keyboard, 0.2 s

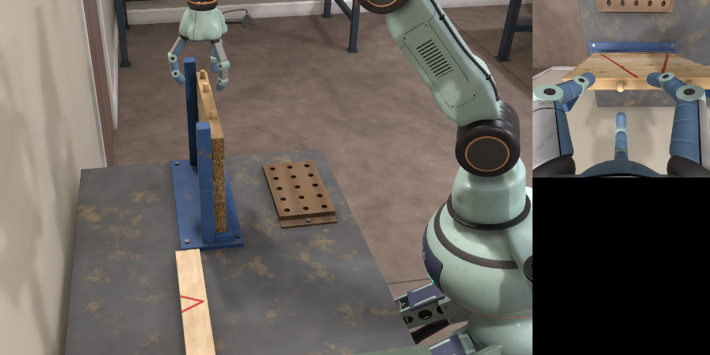R -120 589 1256, 0 100 -1, -33 -1 -94, 83, tips 0 -50 146, 42 25 146, -43 24 146. Base. Camera 876, 1 56 83, 100 -1 0

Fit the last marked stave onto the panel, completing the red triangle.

> r11 s20 q5 j1
